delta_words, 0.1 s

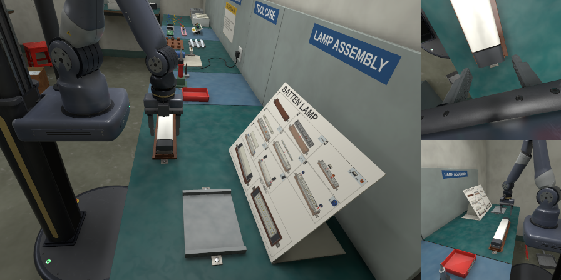R -109 427 650, 1 100 0, 99 -1 13, 68. Base. Camera 527, 5 57 82, 100 -9 0

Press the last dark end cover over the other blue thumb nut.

R right 12 up 50 near 5 tipaway 0 open 12 B500500500
